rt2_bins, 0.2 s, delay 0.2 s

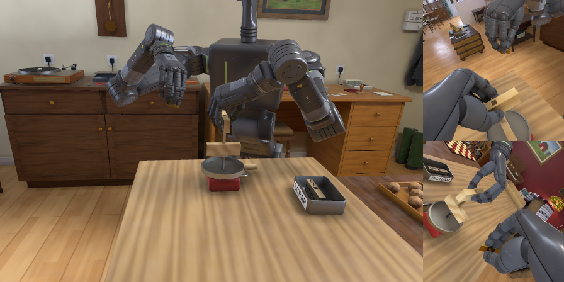R 495 -103 975, 28 8 -96, 61 76 24, 6, tips 15 33 124, 21 52 125, 5 55 126, -12 48 122, -27 50 110. L 525 53 947, -34 -23 -91, -30 94 -13, 11, tips 15 -33 125, 21 -60 126, 4 -58 126, -12 -55 122, -28 -55 109. Base. Camera 1227 259 1153, -89 -30 -34, -33 94 3

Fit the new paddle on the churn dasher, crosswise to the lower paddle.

0 128 128 128 128 128 128 255 128 128 128 128 128 128 128 128 128 128 128 128 128 128 128 128 128 124 128 128 128 255 128 128 128 128 128 128 128 128 128 128 128 128 128 128 128 128 128 128
